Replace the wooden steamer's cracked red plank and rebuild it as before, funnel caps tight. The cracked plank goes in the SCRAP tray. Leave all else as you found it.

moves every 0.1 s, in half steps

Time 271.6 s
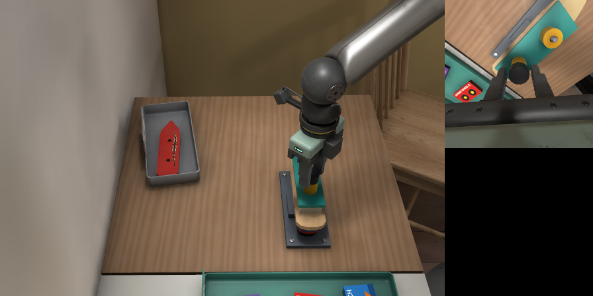C544 R540703431501600500558500582038e616606461

R500500500499388502500
R500500500499390502500
R500500500500418500500
R500500500500464500500
R500500500500492500500
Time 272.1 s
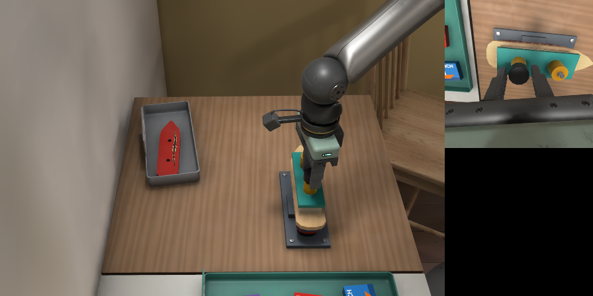C544 R540703431500600500482500598038e615608468

R500500500
R500500500500500500462
R500500500500510500500
R500500500500522500500
R500500500500552500500
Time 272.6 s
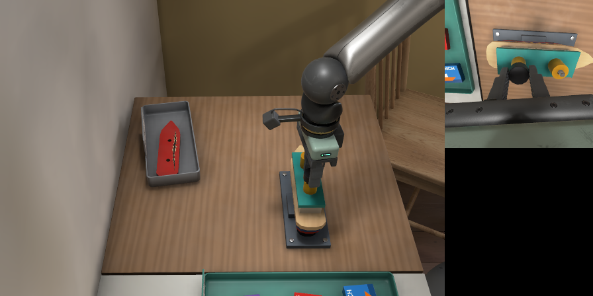C544 R540703431500600500489500599030e615608467

R500500500500590500500
R500500500500612500500
R500500500500618500500
R500500500500618500500
R500500500500618500500
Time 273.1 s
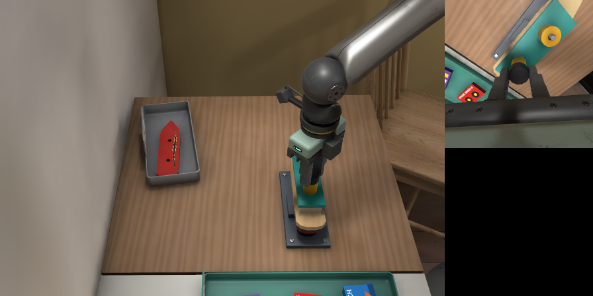C544 R540703431500600500578500563030e617605459

R500500500500618500500
R500500500500618500500
R500500500500618500500
R500500500500618500500
R500500500500618500500
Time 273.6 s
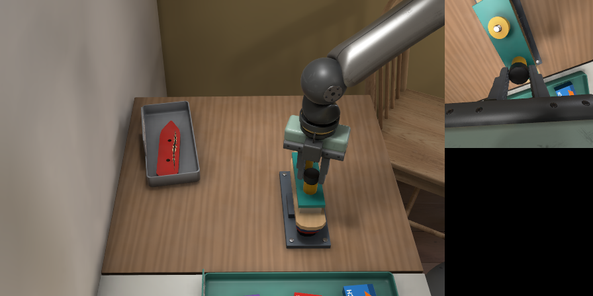C544 R540703431500600500590500457030e619603450

R500500500500618500500
R500500500500618500500
R500500500500618500500
R500500500500618500500
R500500500500618500500
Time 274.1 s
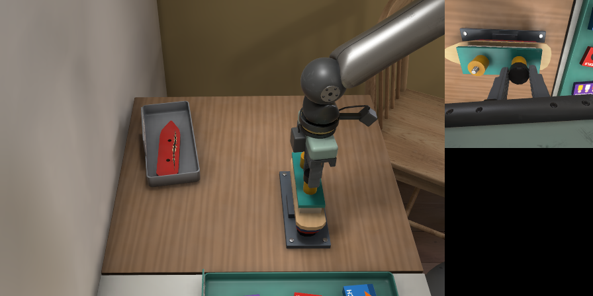C544 R540703431500600500512500401030e620603442

R500500500500616500500
R500500500500618500500
R500500500500618500500
R500500500500618500500
R500500500500618500500
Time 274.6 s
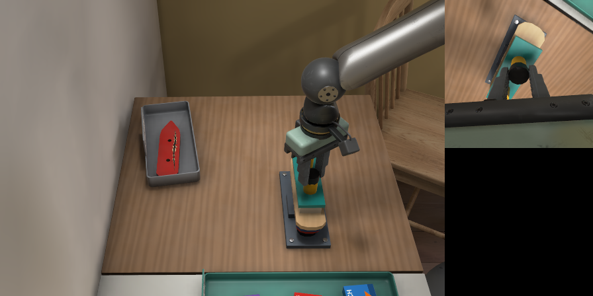C544 R540703431500600500410500456030e621603434

R500500500500618500500
R500500500500618500500
R500500500500618500500
R500500500500618500500
R500500500500618500500
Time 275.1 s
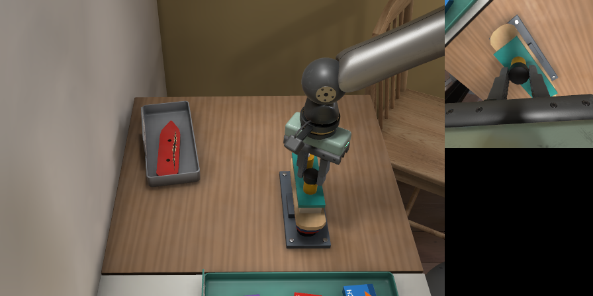C544 R540703431500600500421500562030e622605426

R500502500500618500500
R500502500500618500500
R500500500500586500500
R500500500500538500500
hold
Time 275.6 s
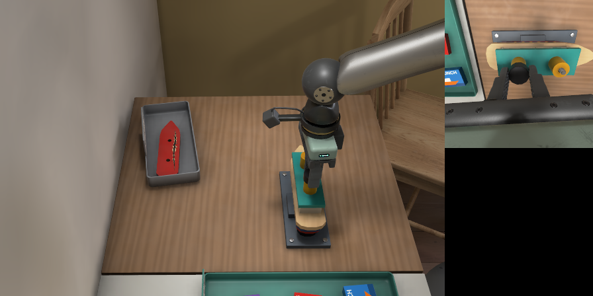C544 R540703431500600500494500600030e623608419

hold
R500500500500486500510
R500500500500468500508
R500500500500432500500
R500500500500398500500
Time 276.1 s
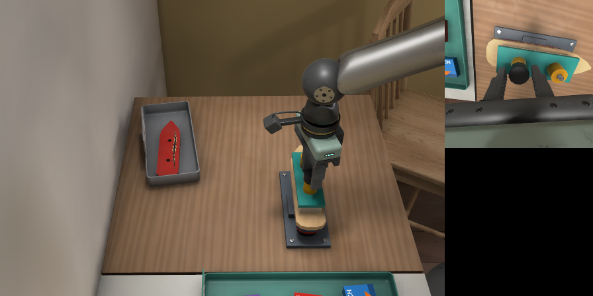C544 R540703431500600500467500594038e622607421

R499500502500386500500
R500500500500382500500
R500500500500382500500
R500500500500382500500
R500500500500382500500
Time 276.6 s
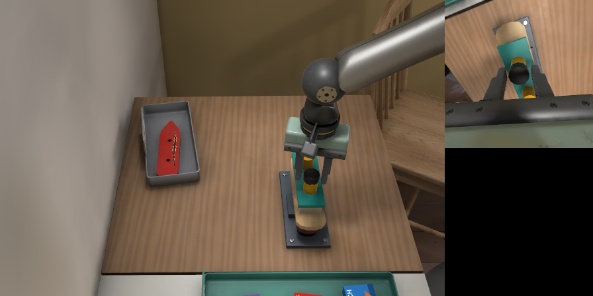C544 R540703431500600500401500512038e622604430

R500500500500382500500
R500500500500382500500
R500500500500382500500
R500500500500384500500
R500500500500384500500
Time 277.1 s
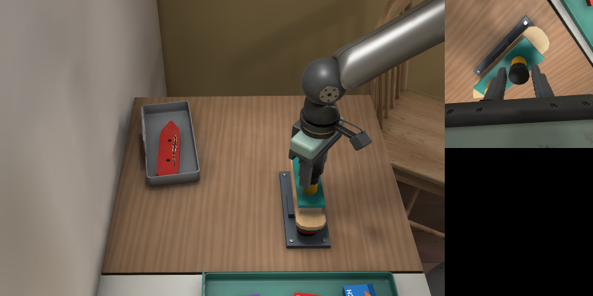C544 R540703431500600500446500416038e621603439

R500500500500382500500
R500500500500382500500
R500500500500382500500
R500500500500382500500
R500500500500382500500
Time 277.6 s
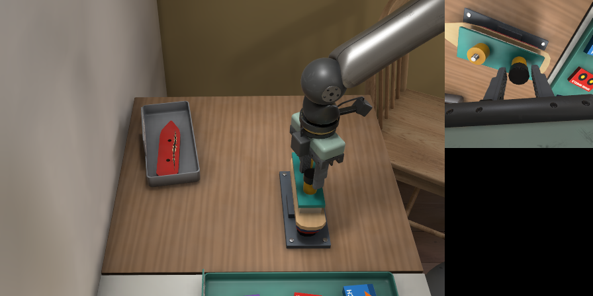C544 R540703431500600500552500415038e619603447

R500500500500382500500
R500500500500382500500
R500500500500382500500
R500500500500382500500
R500500500500382500500
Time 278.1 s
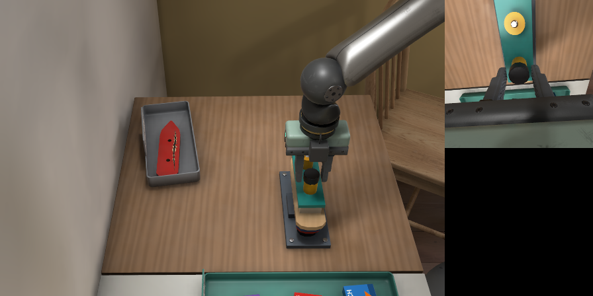C544 R540703431500600500599500511038e618604455

R500500500500384500500
R500500500500382500500
R500502500500382500500
R500502500500382500500
R500500500499382502500
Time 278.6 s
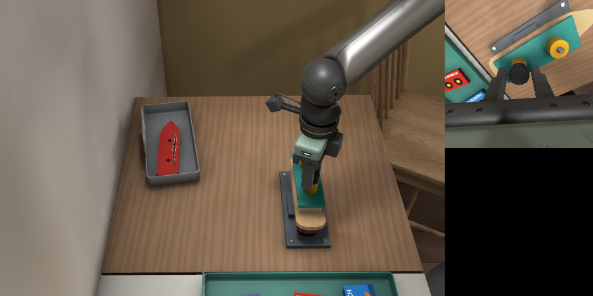C544 R540703431500600501534499594038e616607464

R500500500499392502500
R502500501500432500500
R500500500
hold
hold
